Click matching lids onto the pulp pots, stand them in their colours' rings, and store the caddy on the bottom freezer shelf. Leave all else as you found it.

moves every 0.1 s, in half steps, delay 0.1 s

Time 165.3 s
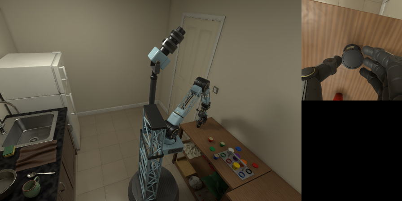C533 R681802602499600500587501549050t500464676i530532678m500538678r470532678e629646546

R498526501
R498524501
R500522500
R500514500
R500508500
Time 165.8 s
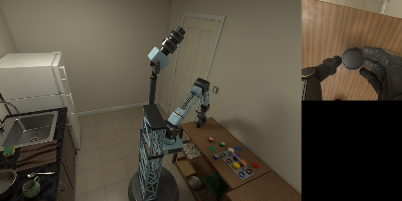C533 R681808602499600500587500549051t500464676i530532678m500538678r470532678e631650549

hold
hold
R499504498t500508499i500498500m500492499r500498500
R498506496t500520495i500492498m500486497r500492498
Rt500531489i500486496m500479495r500486496
R499506498t500535486i500485495m500475494r500485495
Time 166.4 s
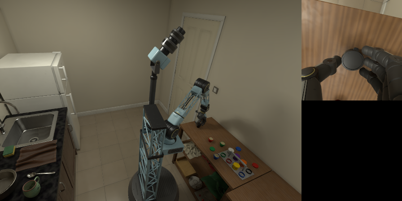C533 R681809602500600500587500549050t500465675i530530677m500538678r470530677e631650549

Rt500533487i500487497m500470493r500488497
Ri500487497r500490498
Rm500469492
hold
R499506498
R499512498
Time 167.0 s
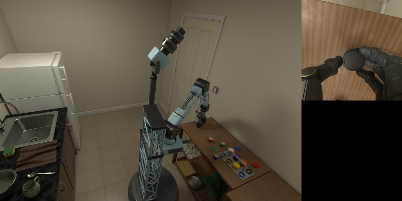C533 R680809602500600500587500549048t500468674i530526676m500540678r470523676e631650549

R499518498
R499522498
R500526500t500533487m500473495r500490497
R500526500498500501500
hold
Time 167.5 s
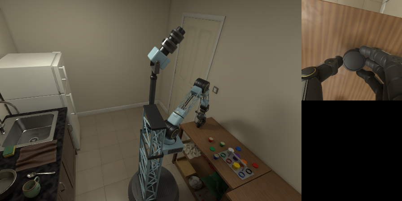C533 R680810602500600501587499549048t500468674i530525676m500540678r470523676e631650550

hold
R500518500t500515495i500494498m500489498r500495498
R500514500t500499500i500499500m500499500r500499500
R500510500t500501500i500499500m500499500
R499506498t500502500r500499500
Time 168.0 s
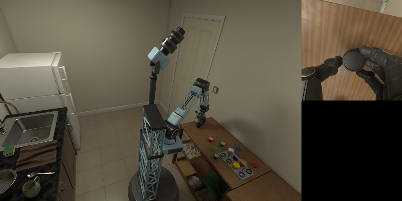C533 R680810602501600501587499549050t500467674i530526676m500541678r470523675e631650550

R499502498t500501501i500503502r500505503
Rt500504500i500501501m500496499r500503502
Rt500508499i500499500m500494499r500500501
Ri500497499r500497499
Ri500496499r500496499
Rt500503500i500498500m500496500r500498500
R500496500r500498500
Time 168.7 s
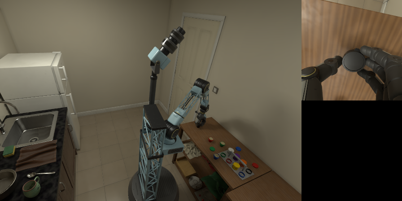C533 R680810602500600500587500549051t500467675i530527677m500541678r470526677e631650550

R500472500t500507498i500496499m500493499r500496499
R504446494t500511497i500495499m500492499r500494499
R518430467
R532436436t500511497i500495499m500492499
R545456412r500495498
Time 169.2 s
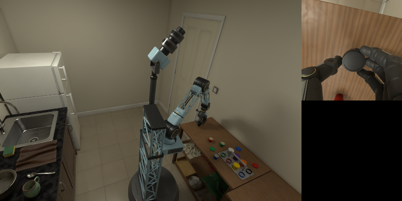C533 R681801600500600500587500549051t500467675i530527677m500541678r470524677e628645545

R551474401
R554482399
R553482397
R552482398
R552482398
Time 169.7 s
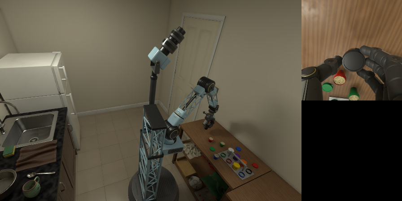C533 R694793575500600500587500549050t500467675i530527677m500541678r470524677e632638529

R552482398
R553482397
R553482397
R553482397
R553482397
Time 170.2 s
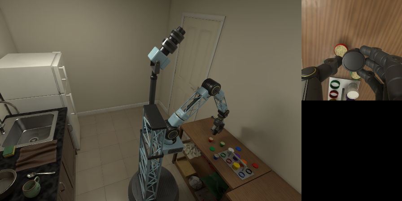C533 R708788548500600500587500549050t500467675i530527677m500541678r470524677e636636513

R553482397
R552482398
R552482400
R552482400
R553484397
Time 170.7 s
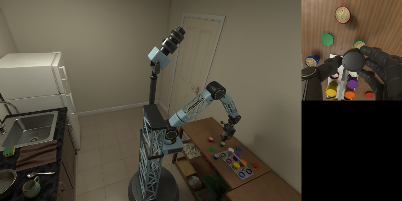C533 R721784523500600500587500549050t500467675i530527677m500541678r470524677e641636499

R553486397
R553490397
R553496397
R552498396
R552500396
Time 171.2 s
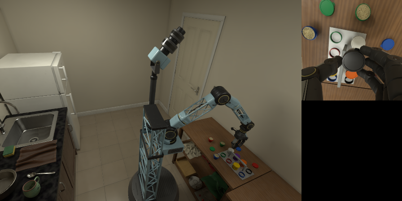C533 R737781494500600500587500549050t500467675i530527677m500541678r470524677e646640486

R553498397499500498500
R553500397
R553502397
R551516401
R546530410i500494498r500494498
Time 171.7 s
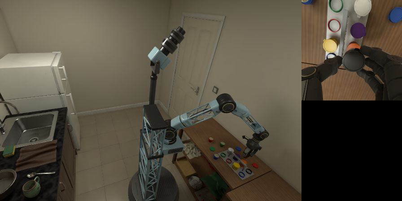C533 R751781466500600500587500549050t500467675i530527677m500541678r470524677e654649473

R537536429
R525530450
R513516476
R503506492
hold
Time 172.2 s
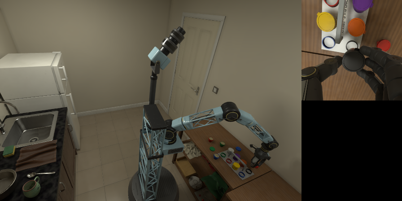C533 R759788450499600500587500549050t500467675i530526677m500541678r470524677e661660464

hold
hold
hold
R497522499
R496546497
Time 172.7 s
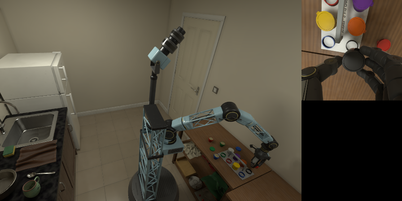C533 R759788450500600500587500549050t500467675i530526677m500541678r470524677e661659464

R496566497
R497568499
R498558501
R500544500
R500532500
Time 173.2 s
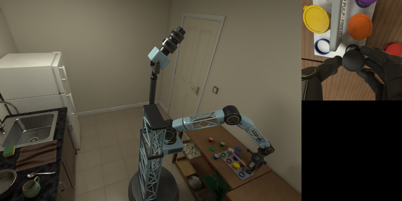C533 R759804450500600500587500549050t500467675i530526677m500541678r470524677e665667463

R497526499
R498516501
R500504500
R500500500m500493500r500494498
hold
Rt500508498i500496499m500495500r500495499
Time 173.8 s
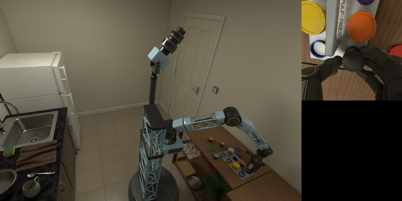C533 R758808450500600500587500549050t500467675i530526677m500541679r470524677e667670463

Rt500503500i500499500m500498500r500498500
R503500501t500499500i500501500m500500499r500501500
Rm500501500
Rt500499500i500501500r500501500
Ri500501500m500501500r500501500
Rt500497500i500503500m500503500r500504500
Rt500493499i500511500m500506499r500511500
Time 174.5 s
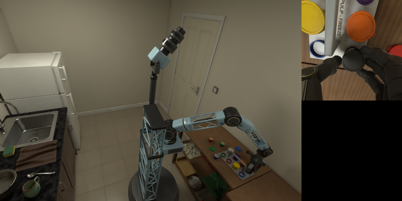C533 R759808450500600500587500549054t500465676i530528677m500542679r470525677e667670463

Rt500491500i500515501m500506500r500518501
Rt500494500i500510501m500504500r500513501
Rm500501500r500507501
Rm500499500r500501500
Rm500498500
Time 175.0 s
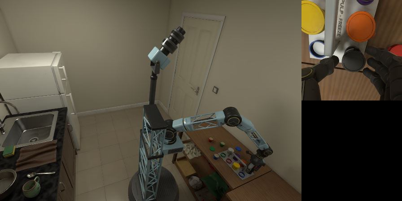C533 R759808450500600500587500549067t500457676i530541678m500547678r470541678e667670463

Rm500497500
Rm500496500
R501498502
R503496501m500497500
R503490501m500497500
R500478500
R500448500
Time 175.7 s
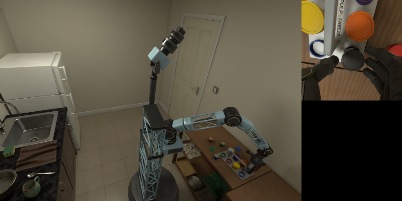C533 R759808450500600500587500549063t500457676i530541678m500543678r470541678e667670463

R504424503500496500500
R526426518500482500500
R551448533500466500500
R573490547501452502500
R582522552500442500500
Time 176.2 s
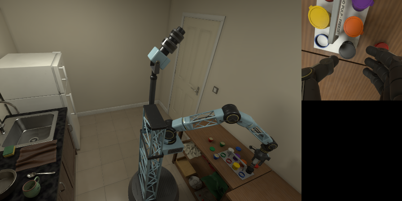C533 R763793452501600500583500556061t500457676i530541678m500542678r470541678e665665464

R586542555500440500500
R583544554500444500500
R567536544499454498500
R547524529499468498500
R523510516501482497500
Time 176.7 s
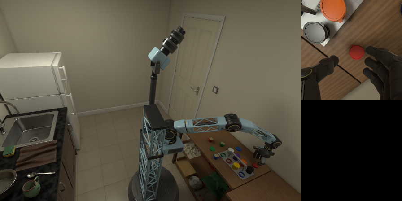C533 R785800466499600500542501591061t500457676i530541678m500542678r470541678e677690468

hold
R500500500
hold
R500504500t500498500i500502500m500501500r500502500
R502526499t500496500i500504500m500503500r500504500
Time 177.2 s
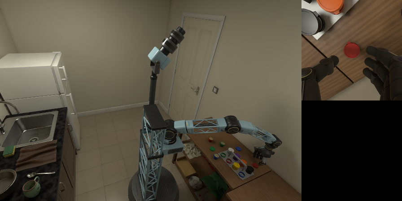C533 R788802469500600500535500594061t500457676i530541678m500542678r470541678e679695469

R500552500
R500564500
R499556498
R499544498
R500538500
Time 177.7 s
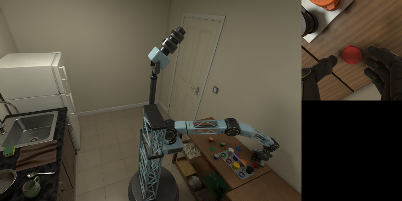C533 R788813468500600500535500594067t500453676i530544678m500544678r470544678e681701469

R501522502
hold
Rm500501500
hold
Rt500502500i500498500m500498500r500498500
Rt500505500i500495500m500495500r500495500
R497504499t500509500i500491500m500491500r500492500
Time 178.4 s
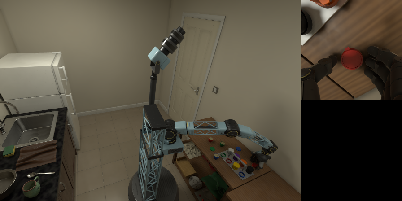C533 R788818468500600501535499594067t500454676i530544678m500544678r470544678e681705469

Rt500507500i500494500m500495500r500495500
Rt500503500i500498500m500498500r500499500
Rt500505499i500497499m500497499r500497499
Rt500505499
Rr500497500
Rt500504500m500498500
Rt500504500i500499500
Rm500497500r500499500
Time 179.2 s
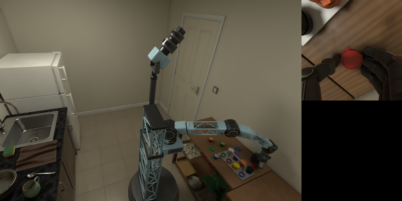C533 R788818468500600500535500594052t500462675i530536677m500537678r470535678e681704469

R501498502i500498501
R498476505t500504500m500496500r500498500
R490448511
R467426529500496500500i500498500m500495500r500498500e475412499
R443426549500492500500t500504499m500494499e464388504
R428434563500488500500r500499500e458382513
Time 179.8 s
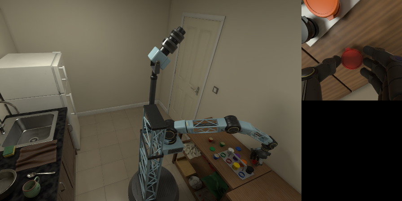C533 R784807472500600500533500594051t500463676i530534678m500537678r470533678e679694469

R423444572500488500500t500505499r500499500e457392520
R420458573499488503500m500494499
R416472575499488503500i500499499
R414478576501486502500r500499500
R413476579501486502500
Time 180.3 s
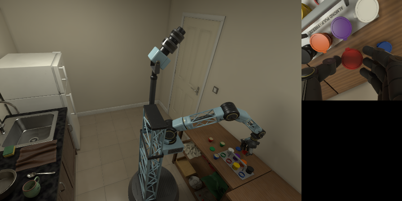C533 R763796491501600499523500597050t500463676i530532678m500537678r470532678e667666475

R414478576501488502500
R415482578501488502500
R413492579501488502500
R412500577499488503500
R413508579499486503500
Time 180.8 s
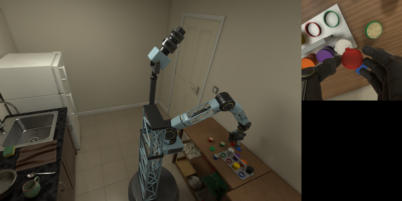C533 R739792511501600500511500599050t500463676i530532677m500537678r470532678e655650483

R415510578501486502500
R414510576501488502500
R412510577501488502500
R413512579501486502500
R417512572501488502500
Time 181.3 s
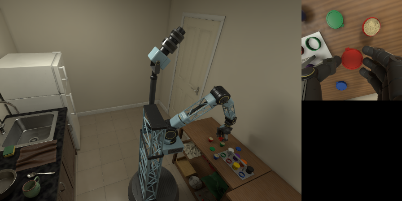C533 R716795532500600500499500600050t500463676i530532677m500537678r470532678e648642493

R434508558500490500500
R453506542500492500500
R475504523
hold
hold
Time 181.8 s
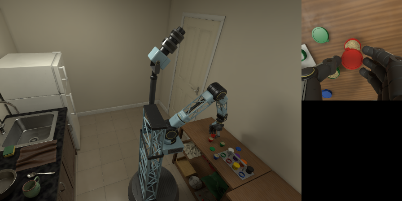C533 R704797543501600499492501600050t500463676i530532677m500537678r470532678e643638501

hold
R488514499
R479530499
R479536499
R487532500
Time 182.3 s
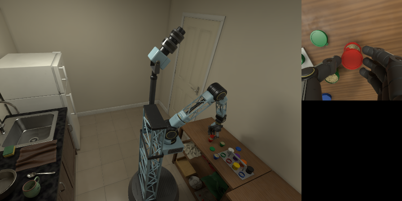C533 R701800543500600500492500600050t500463676i530532677m500537678r470532678e644639501

R491530500
R496526500
R500524500
R500522500
R500514500
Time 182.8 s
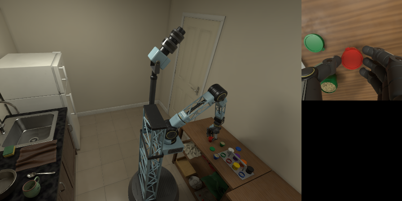C533 R699808543500600500492500600050t500463676i530532677m500537678r470532678e647643504

R500506500
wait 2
R499506498t500507499i500498500m500492499r500498500
R501508497t500518495i500492498m500486497r500493498
R500508496t500530489i500486496m500479495r500486496
Rt500534487i500485496m500475494r500485496
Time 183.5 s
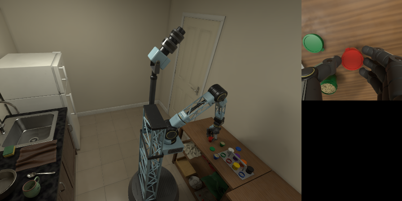C533 R699808543500600500492500600050t500464675i530531677m500537678r470531677e648643504

R500508500t500533488i500488497m500471493r500488497
Rm500469492
Rr500491497
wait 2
R500514500
R499518498
R499522498t500533487m500474494
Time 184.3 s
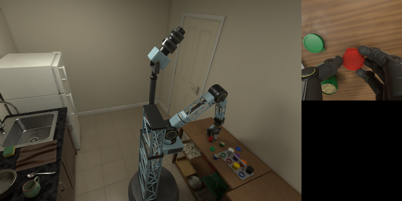C533 R700809542500600500492500600048t500468674i530523675m500539678r470523675e648644504

R499526498
R500524500
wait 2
R498520501t500528490i500493498m500476495r500493498
R498516501t500522493i500496499m500479496r500496499
R498514501t500517496i500499501m500482498r500499501
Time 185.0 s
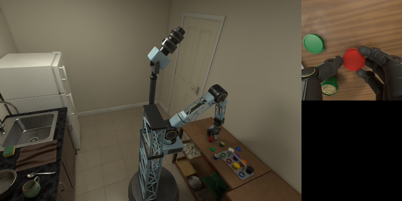C533 R700809542501600500492500600048t500468674i530524675m500540678r470523675e648644504

R498512501t500513497i500501501m500484498r500501501
Rt500511498i500501501m500485498r500501501
Rt500510498i500501500m500485498r500501500
Rt500506500i500503501m500487499r500503501
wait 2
R500514500t500507499m500488499
R500516500
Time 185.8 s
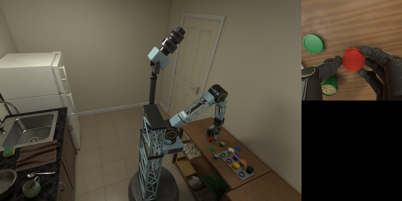C533 R700810542500600500492500600050t500467675i530528677m500540678r470527677e648644504

hold
R498510501
R498508501
hold
R500502500t500509498i500499500m500487499
